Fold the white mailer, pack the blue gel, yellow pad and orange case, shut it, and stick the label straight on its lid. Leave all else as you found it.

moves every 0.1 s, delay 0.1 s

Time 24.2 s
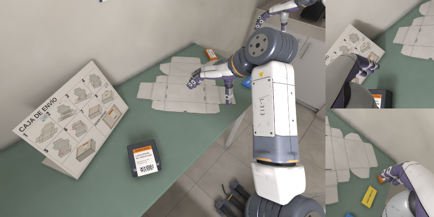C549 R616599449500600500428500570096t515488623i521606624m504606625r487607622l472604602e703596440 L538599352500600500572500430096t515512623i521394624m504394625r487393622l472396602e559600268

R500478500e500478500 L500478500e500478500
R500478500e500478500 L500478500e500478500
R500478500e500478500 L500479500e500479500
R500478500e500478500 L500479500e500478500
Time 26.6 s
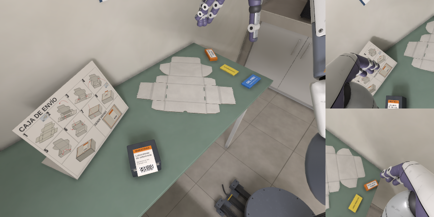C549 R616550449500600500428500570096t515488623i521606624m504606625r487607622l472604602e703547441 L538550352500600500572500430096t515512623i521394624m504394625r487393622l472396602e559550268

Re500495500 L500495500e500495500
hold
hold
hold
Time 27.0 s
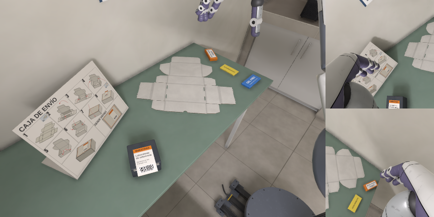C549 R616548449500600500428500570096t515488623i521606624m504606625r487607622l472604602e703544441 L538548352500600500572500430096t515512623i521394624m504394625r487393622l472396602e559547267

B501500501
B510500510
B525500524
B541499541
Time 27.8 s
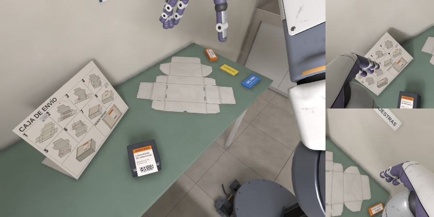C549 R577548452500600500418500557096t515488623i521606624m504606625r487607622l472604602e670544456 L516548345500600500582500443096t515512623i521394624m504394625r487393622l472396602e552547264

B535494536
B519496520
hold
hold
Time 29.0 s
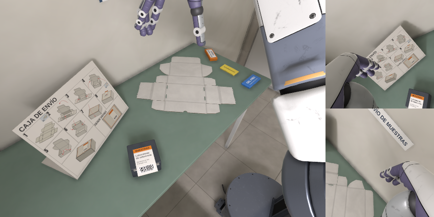C549 R559548452500600500413500550096t515488623i521606624m504606625r487607622l472604602e645544466 L507547339500600500587500450096t515512623i520394624m504408625r487402622l472398604e548547262

Lm502539457r503549448l507560468
Li498500500m502516471r502521458l504536455
Ll501510466
Lm500501494l500499487
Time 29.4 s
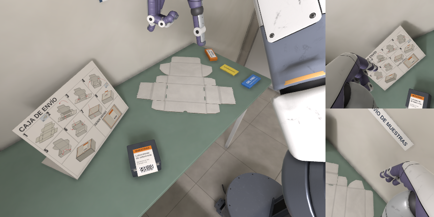C549 R558548452500600500413500550096t515488623i521606624m504606625r487607622l472604602e645544466 L507548340500600500587500450071t515512623i515395624m506456580r490461572l478462569e548547262

Lm500500495r500500498l501500497
Rm500498500 Lr500500498l501500498
Ri498500500m500481499r500489501l500498501 Lr500500498
Ri496500500m500456485r500458494l502476507 Lr500500498
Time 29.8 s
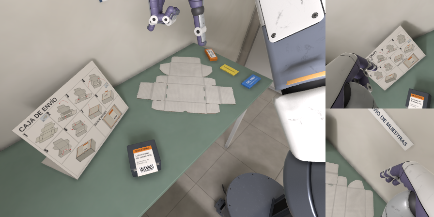C549 R559547452500600500413500550096t515488623i521606624m504604625r487606622l472604602e645544466 L507547339500600500587500450072t515512623i515394624m506456574r490461569l479462562e548547262

Ri495500500m502446462r502437467l506446496 Ll500500499
Rm502461457r503451448l507440468 Lr500499499
Ri498500500m502484471l505464455 Lr500499499l500499499
Rl501490466
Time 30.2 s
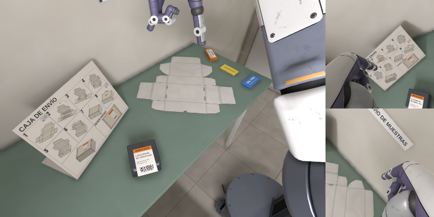C549 R558548452500600500413500550072t515488623i516604624m506545584r490540579l478540585e645544466 L507547339500600500587500450072t515512623i515394624m506456574r490460567l479462560e548547262

Rm500499494l500501485
Rm500500495r500500498l500501496
Rr500501496l500501497
R499503498498500500500
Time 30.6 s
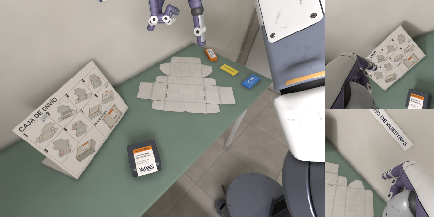C549 R558548452500600500413500550072t515488623i515606624m506544575r490539569l479539561e645544466 L507548339500600500587500450072t515512623i515394624m506456574r490460566l479461560e548547262

R497507494495500501500r500500498
R495512490491500501500r500500499
R493516486487500501500e499508503
R491519483482500501500e499510504
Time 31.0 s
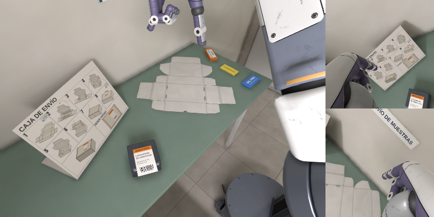C549 R557551449499600492413503550072t515488623i515606624m506544574r490540566l478539559e645546466 L507547339500600500587500450072t515512623i515394624m506456574r490460566l479461560e548547262

R490522478478500501500e499513505
R490524474474502500500e498518506
R491525469470503499500e499520506
R491524466465505498500e500523507
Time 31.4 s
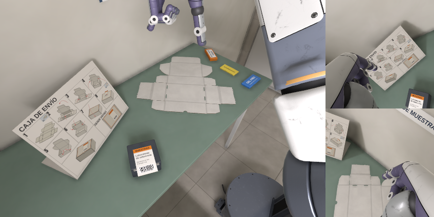C549 R554559439499593463414518548072t515488623i515606624m506544574r490540566l478539559e644550468 L507547339500600500587500450072t515512623i515394624m506456574r490460566l479461560e548547262

R492521464461506496500e501525507
R493518464457508494500e500527507
R495513465454511491500e501530507
R495508468451513487500e504533507
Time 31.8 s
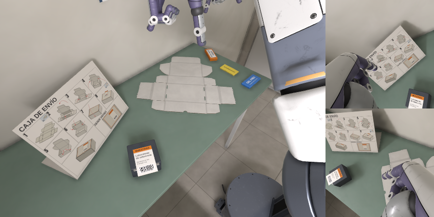C549 R551565425499567426419543540072t515488623i515606624m506544574r490540566l478539559e644560471 L507548339500600500587500450072t515512623i515394624m506456574r490460566l479461560e548547262

R494503474447514483500e505532506
R493500483445515479500e506533505
R491498491442516474500e510534505
R488498502441517470500e511535504
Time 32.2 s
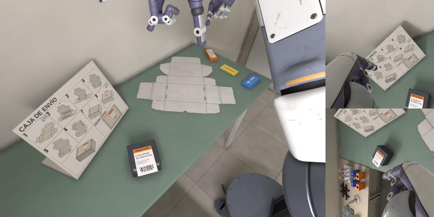C549 R548564413488498401442581505072t515488623i515606624m506544574r490540566l478539559e646572473 L507548339500600500587500450072t515512623i515394624m506456574r490460566l479461560e548547262

R485500513438517466500e513535503
R483508524437516463500
R482517535436515460500
R481528542435514458500
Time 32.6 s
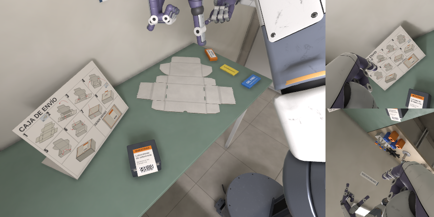C549 R542562418458445428473584452072t515488623i515606624m506544574r490540566l478539559e650585474 L507547339500600500587500450072t515512623i515394624m506456574r490460566l479461560e548547262

R482541547434513456500e520532499
R485554549433512455500e522529498
R490567549433512455500e523528497
R497579546432512455500e525527496
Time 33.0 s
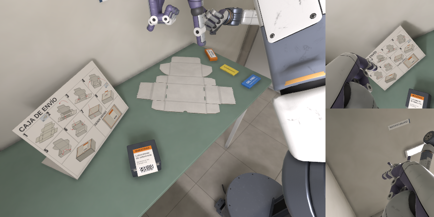C549 R532580440410456498495514401072t515488623i515606624m506544574r490540566l478539559e657598474 L507547339500600500587500450072t515512623i515394624m506456574r490460566l479461560e548547262

R505593543430514454500
R515598537432517454500
R524594529439518456500
R530582522449519460500
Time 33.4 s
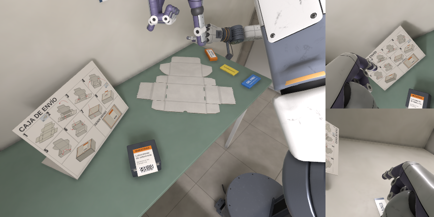C549 R533613456405521525468448421072t515488623i515606624m506544574r490540566l478539559e667608473 L507548339500600500587500450072t515512623i515394624m506456574r490460566l479461560e548547262

R533567516460519466500e523509497
R534553513469519470500e520507497
R534543513476518473500
R533534512481517476500
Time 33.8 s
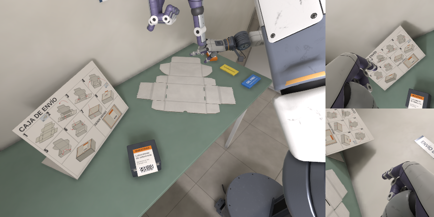C549 R548646464440578515421444474072t515488623i515606624m506544574r490540566l478539559e677611472 L507547339500600500587500450072t515512623i515394624m506456574r490460566l479461560e548547262

R532528512485516479500
R531522511488516481500
R529517510490514483500
R527514509492513486500
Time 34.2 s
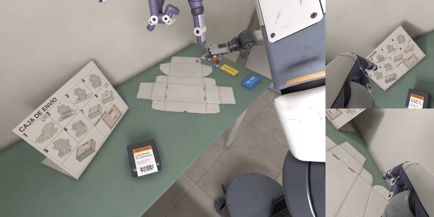C549 R562657468467594508406466502072t515488623i515606624m506544574r490540566l478539559e682611472 L507547339500600500587500450072t515512623i515394624m506456574r490460566l479461560e548547262

R524511507494511488500
R520509506495510490500
R516506505497508492500
R513505504497506494500e504501499
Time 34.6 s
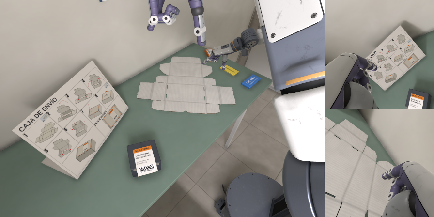C549 R571661471483598504403482518072t515488623i515606624m506544574r490540566l478539559e685609472 L507547339500600500587500450072t515512623i515394624m506456574r490460566l479461560e548547262

R509503502498504495500
hold
R501500500500501499500
hold
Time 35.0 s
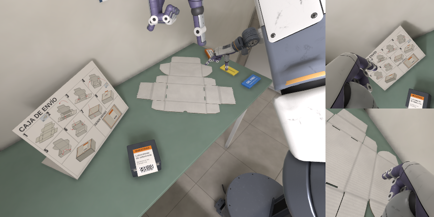C549 R575662472488599503404488523072t515488623i515606624m506544574r490540566l478539559e686610472 L507547339500600500587500450072t515512623i515394624m506456574r490460566l479461560e548547262

hold
hold
R500513500t500509502i500491502 L506522517500505500500
R499526500t500512502i500489502 L512545534500510500500
R500540500t500513501i500487500 L515562545500513500500
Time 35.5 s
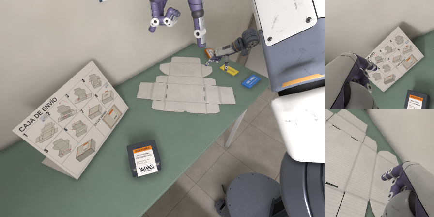C549 R575663472488599503404488524068t515490624i515603625m506544574r490540566l478539559e686610472 L508549341500600500586500449072t515512623i515394624m506456574r490460566l479461560e548548262

R499543501t500509498i500489494 L515562546500513500500e490520508
R500543500t500509492i500489488 L516561545501513500500e490518512
R500536500t500511485i501489484 L516559544501513500500e490518515
R501522499t501510484i500497492 L516559544501513500500
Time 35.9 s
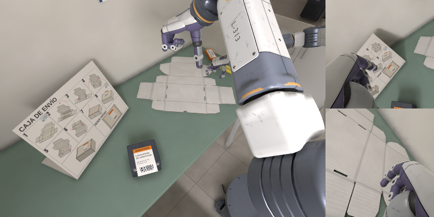C549 R574679472488599503404488524043t515506622i515584619m506544574r490540566l478539559e685616469 L513573359500600500576500434072t515512623i515394624m506456574r490460566l479461560e543556266

R500509500t500504491i500497494 L516560545500514500500
Rt499502498i499499499 L516561545501513500500
Rt500508499i501491497m500500498r500501498l501500498 L516561545501513500500
Rt500504499i500497499m500500499r500500499l501500500 L516560544501513500500e491524531
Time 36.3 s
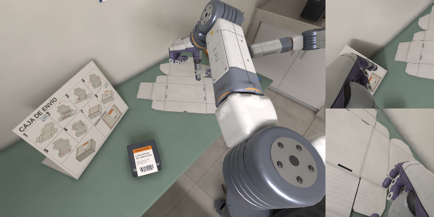C549 R574685472488599503404488524030t515516608i516578609m506544574r490540566l478539559e684619467 L520599378500600500561500421072t515512623i515394624m506456574r490460566l479461560e539564275

Rt501510496i501491496m500500498r500500498l500500499 L515559544501513500500e493522533
Rt500497499i499504500m500500501r500500501l500500501 L516560544501513500500
Ri499505501 L515560544500513500500
L515559545500513501500
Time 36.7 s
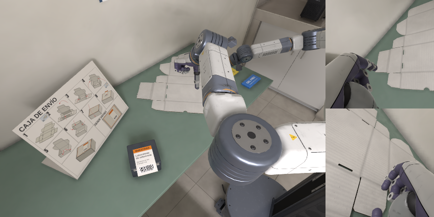C549 R575685471488599503404488524022t516521606i517573607m506544573r490540565l479539559e684619467 L526622395500600501546500411072t515512623i515394624m506456574r490460566l479461560e535574288

Rm500500501 L515560544501513501500
L515560544501513500500e506531543
L515560544501513500500e510531544
L515561545501513501500e514532547
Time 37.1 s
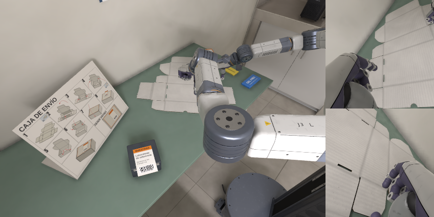C549 R574685472488599503404488524028t516517607i516577608m506544574r490540566l479539559e684619467 L532646413501600501529500404072t515512623i515394624m506456574r490460566l479461560e536586304

L515563544501513501500e519535547
L512561538501511501500e522536543
L508558528501508500500e523534535
L504557516e521532525
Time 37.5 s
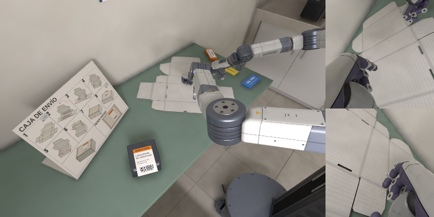C549 R574685472488599503404488524028t516517607i516577608m506544574r490540566l479539559e684619467 L537669429500600501513501401072t515512623i515394624m506456574r490460566l479461560e542599323

L501553506
L499541501500500501500
L499528500
L499519500
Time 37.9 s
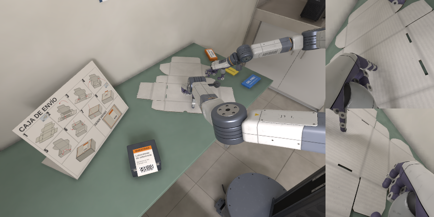C549 R574685472488599503404488524028t516517607i516577608m506544574r490540566l479539559e684619467 L538688431500600501511501401072t515512623i515394624m506456574r490460566l479461560e550610330

L500517500
L499516498
L499516497t501496502
Lt502495502
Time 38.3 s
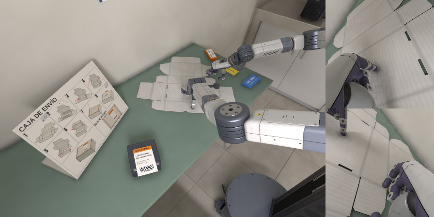C549 R575684471488599503404487524028t516517607i516577608m506544574r490540566l479539559e684619467 L538689432500600502511502401075t514516622i514395624m506456574r490460566l479461560e552613333

Lt502494502i501499500
Lt502493503
Lt503492503
Lt503492503
R497502503 Lt503491503i501499500
R496503504
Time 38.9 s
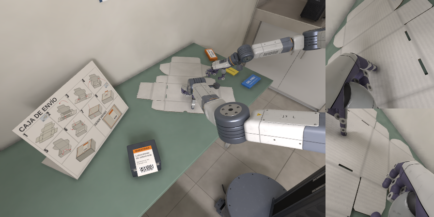C549 R575684471488599503404488524028t516517607i516577608m506544574r490540566l479539559e684619467 L538689432500600501511501401075t514516622i515395624m506456574r490460566l479461560e552613333

Lt503490503
Li501499500
Lt503489504
hold
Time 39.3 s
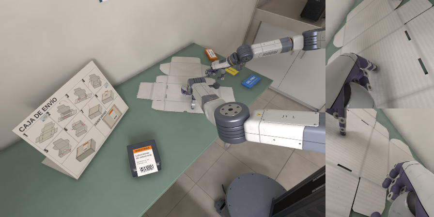C549 R575685472488599503404488524028t516517607i516577608m506544574r490540566l479539559e683619467 L538689432500600501511501401075t514515622i515394624m506456574r490460566l479461560e552612333

R498504502 Lt503488504
R498514503 Lt504488504
R499524503500499500500
R499525503 Lt504488504
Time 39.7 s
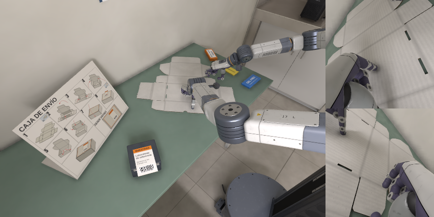C549 R574686472488599503404487524028t516517607i516577608m506544574r490540566l479539559e683620467 L538689432500600501511501401074t515514622i515394624m506456574r490460566l479461560e552612333

R498518503 Lt504487504i501500500
R494509503
R491505502
R488504502 Lt504487504
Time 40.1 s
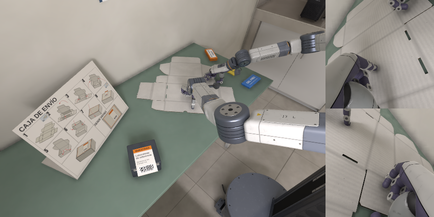C549 R574692472488599503403487523028t516517607i516577608m506544574r490540566l479539559e682622466 L538689432500600501511501401073t515514622i516394624m506456574r490460566l479461560e552612333

R488503502 Lt504486503
R491500502501500504500
R493496501502500508500 Lt504486503i501500500
R495491501503500513500t502502499
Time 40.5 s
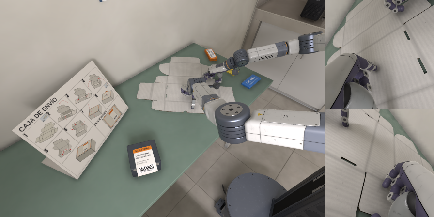C549 R572692473488599503403488523030t515516607i516577608m506544574r490540566l479539559e680623465 L538689432499600501511501401073t515514622i515394624m506456574r490460566l479461560e552612333

R495487501504500516500
R495485500504500518500 Lt503485504
R494484500504500517500t502503499 Lt503485504
R491484500502500512500 Lt503484504
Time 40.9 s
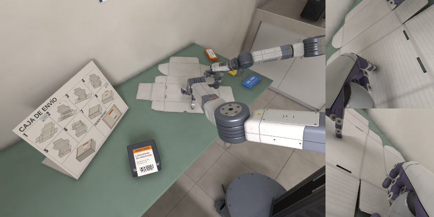C549 R571688473469595508408467521029t515516607i516577608m506544574r490540566l479539559e687627462 L538689432499600500511500401073t515514622i514394623m506456574r490460566l479461560e552612333

R487484501 Li503501501
R482484501
R479486502t503502499
R476489502 Lt503484504
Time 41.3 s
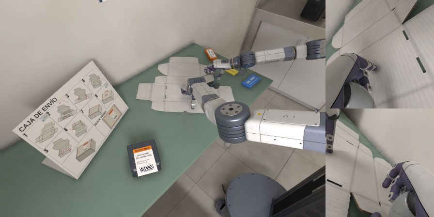C549 R568680473459591510412458520028t515517607i516577608m506544574r490540566l479539559e689628461 L538689432499600500512500401073t515513623i514393623m506456574r490460566l479461560e552612333

R473493502
R471499502t503499500 Lt504484504i504503501
R469505503t503497501 Lt504484504
R469513503498501495500 Lt504484504i504504502
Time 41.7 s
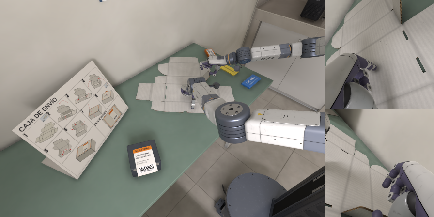C549 R560674473458590510412457520024t516521605i516577608m506544574r490540566l479539559e682627462 L538689432499600500512500401073t515512623i515393623m506456574r490460566l479461560e552612333

R470520504497501490500t503494502
R470522504496500487500t502493502e457489505 Lt504485504i502505502
R473517505496500486500t500497501e456485505
R478519504497500486500t499498500 Lt503485504
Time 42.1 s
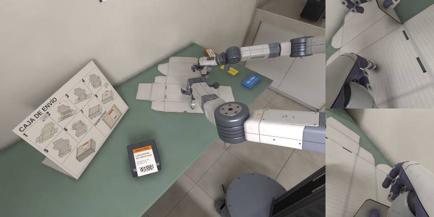C549 R550680474468595507408467522029t519516607i516577608m506544574r490540566l479539559e668626463 L538689432500600500511500401073t516513623i516394624m506456574r490460566l479461560e552612333

R481522504497500487500
R486522503498500491500t498500500 Li501504502
R490519503498500495500t498501499 Lt503484504
R495513502
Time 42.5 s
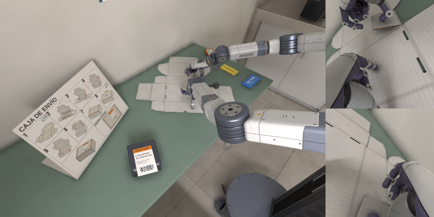C549 R543686474484599504404484523030t518515607i516577608m506544574r490540566l479539559e653623462 L538689432500600501511501401073t515513623i516394624m506456574r490460566l479461560e552612333

R497507503500500499500t499501499 Li501504501
hold
Li501503501
Rt499500500 Li500503501
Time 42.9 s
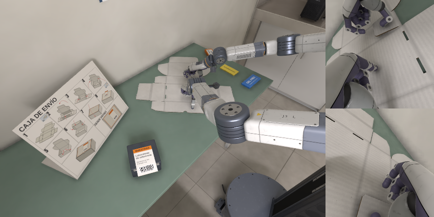C549 R543689474486599504404486523029t516516607i516577608m506544574r490540566l479539559e651623461 L538689432499600501511501401072t515513623i516395624m506456574r490460566l479461560e552612333

Lt503483504
R498503502 Lt503482504i501502501
R498504502 Li501502501
hold
Rt501500500
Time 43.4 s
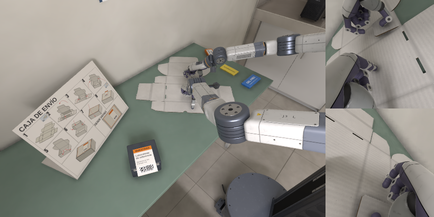C549 R543689474486599504404486523028t515517607i516577608m506544574r490540566l479539559e651623461 L538689432500600501511501401073t515513623i515395624m506456574r490460566l479461560e552612333

hold
Lt503484504
hold
R500500502500499500500t501505500i501495500 Lt503485504
R504496503500495500500 Lt503486504
